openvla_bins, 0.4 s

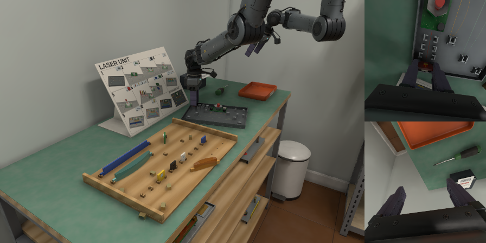R 387 -382 1453, -36 65 67, -65 34 -68, 94. L 59 -96 1252, 2 90 43, -27 42 -86, 33. Base. Camera 499, 0 -90 -44

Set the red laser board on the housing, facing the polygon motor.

128 128 128 128 128 128 255 128 126 127 128 128 128 131 128 128 128
